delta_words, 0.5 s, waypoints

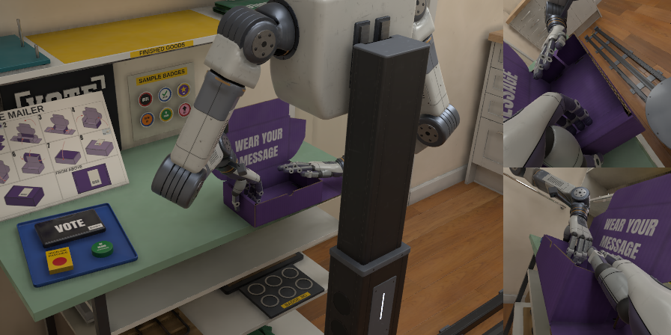R 162 934 1591, -58 73 -36, -78 -63 -2, 29, tips 55 104 74, 27 144 97, 4 153 102, -18 145 97, -40 123 83. L -13 913 1491, -6 100 -4, -81 -7 -58, 41, tips 15 -19 125, 21 -74 125, 4 -76 125, -12 -74 121, -28 -76 110. Base. Camera 1766, 0 47 88, 100 0 0

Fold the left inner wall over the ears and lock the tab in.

R down 2 tipaway 0 open 1t500500500i500500499m500500500r500500500l499499503 L left 5 down 3 near 2 tipnear 1 tipleft 1 close 41t503463489i499528492m501517496r500511500l500511500 B500500500
